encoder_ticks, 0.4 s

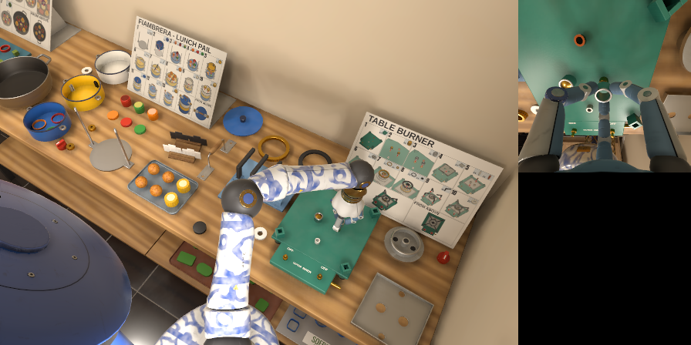R joints -31 61 -71 85 59 77 77, 583 -68 954, 0 2 -100, -53 -85 -2, 22, tips 0 -20 146, 15 8 145, -18 9 145. Torso joints 551. Base. Camera -85 -157 2079, 50 29 -81, 50 -86 1
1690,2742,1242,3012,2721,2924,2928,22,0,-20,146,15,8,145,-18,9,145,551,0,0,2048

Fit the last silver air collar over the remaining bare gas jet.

1689,2744,1244,3016,2723,2917,2927,8,0,-16,144,14,7,144,-13,4,142,551,0,0,2048
